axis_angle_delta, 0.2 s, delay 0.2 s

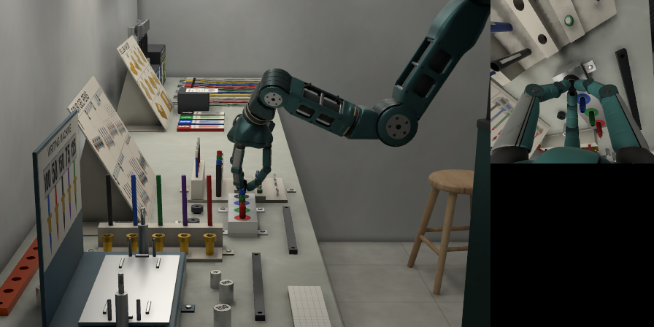R 319 419 63, 5 10 -99, -100 -7 -6, 7, tips 0 -12 151, 11 6 152, -10 6 152. Base. Camera -1227 1226 564, 86 -45 -25, -46 -89 1

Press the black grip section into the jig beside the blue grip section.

position: 0.1 0.6 -1.0; rotation: -0.88 0.47 0.00 6.4; gripper: 2.7; thumb: 0.0 2.7 -1.9; index: -3.2 -1.9 -2.8; middle: 3.2 -1.9 -2.8
base: 0.0 0.0 0.0
